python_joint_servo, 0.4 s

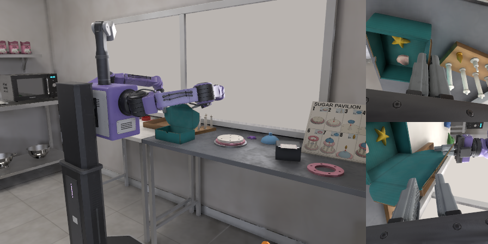R joints 104 51 71 83 4 -66 17, 587 -118 242, 6 92 -39, -12 40 91, 26. L joints 111 33 62 69 -25 -84 -37, 621 165 165, 2 -36 -93, 100 5 0, 6. Torso joints 704. Base. Camera -740 -1251 505, 72 66 -21, 67 -74 -2
right.servo_j([1.816, 0.882, 1.238, 1.448, 0.077, -1.144, 0.301])
right.gripper.move(0.026)
left.servo_j([1.936, 0.574, 1.075, 1.202, -0.431, -1.466, -0.654])
left.gripper.move(0.006)
torso.move(0.704)
base.move(0.000, 0.000, 0.000)

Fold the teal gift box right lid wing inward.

right.servo_j([1.840, 0.660, 1.269, 1.129, -0.001, -1.614, 0.019])
left.gripper.move(0.004)
